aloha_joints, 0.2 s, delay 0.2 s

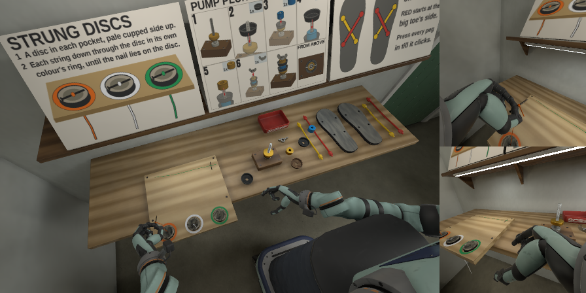R joints 14 7 -59 100 7 -50 99, 319 160 63, -5 76 -65, 100 7 0, 39, tips 13 4 105, 12 75 105, 5 37 62. L joints -43 65 19 116 26 -25 123, 337 532 171, 67 -38 -64, -50 -87 0, 0, tips 15 -33 90, 16 -43 92, 6 -37 54. Torso joints 323. Base. Camera 142 363 802, 53 -12 -84, -30 -95 -4
[-0.759, 1.131, 0.337, 2.020, 0.456, -0.431, 2.149, 0.00, 0.015, -0.033, 0.090, 0.016, -0.043, 0.092, 0.006, -0.037, 0.054, 0.252, 0.115, -1.027, 1.738, 0.113, -0.869, 1.725, 0.48, 0.013, 0.004, 0.105, 0.012, 0.075, 0.105, 0.005, 0.037, 0.062, 0.323, 0.000, 0.000, 0.000]

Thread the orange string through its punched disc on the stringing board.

[-0.641, 1.023, 0.206, 1.910, 0.364, -0.369, 2.069, 0.00, 0.015, -0.036, 0.089, 0.017, -0.039, 0.090, 0.006, -0.037, 0.054, 0.252, 0.115, -1.027, 1.738, 0.114, -0.869, 1.725, 0.48, 0.013, 0.004, 0.105, 0.013, 0.075, 0.105, 0.005, 0.036, 0.062, 0.323, 0.000, 0.000, 0.000]
